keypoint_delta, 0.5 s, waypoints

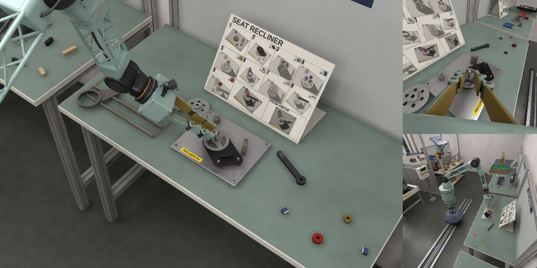R 25 1269 1082, 77 63 -10, -13 0 -99, 27. Base. Camera 2242, 0 77 64, 100 0 0

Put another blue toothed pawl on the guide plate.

R549442423505499503495498475 B500500500
